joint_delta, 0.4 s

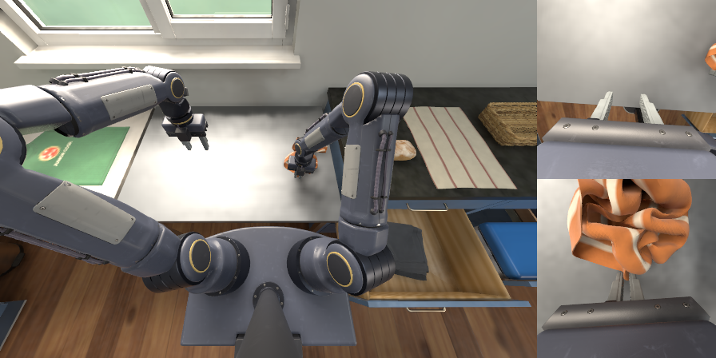R joints -16 54 -14 106 -21 26 37, 444 -139 367, 0 0 -100, -17 -98 0, 10. L joints 10 15 17 103 -26 67 17, 421 242 615, 0 0 -100, 0 -100 0, 48. Torso joints 555. Base. Head 0 62. Camera 37 1 1102, 47 0 -88, 0 -100 0

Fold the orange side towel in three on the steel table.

R499500500500500501500495 B500500500 E500500
